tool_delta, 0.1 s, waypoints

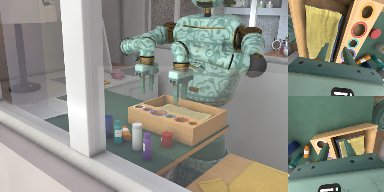R 16 377 1317, 0 100 0, 67 0 74, 46. L 154 379 1192, 0 100 1, -67 1 -74, 46. Base. Camera 517, 0 30 95, 100 -1 0

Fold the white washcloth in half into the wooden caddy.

R502499501499500500500 L498500501500500501500 B522462491
